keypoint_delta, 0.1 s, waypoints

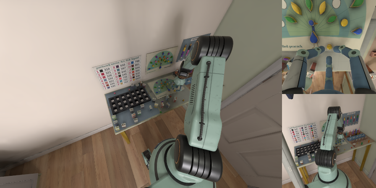R 328 685 563, 0 100 0, 99 0 -11, 27, tips 0 -21 147, 19 11 146, -19 11 146. Base. Camera 1532, 0 81 59, 100 0 0

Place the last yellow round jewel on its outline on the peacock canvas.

R501519502505501498496501500t500500500i500500500m500500500 B500500500
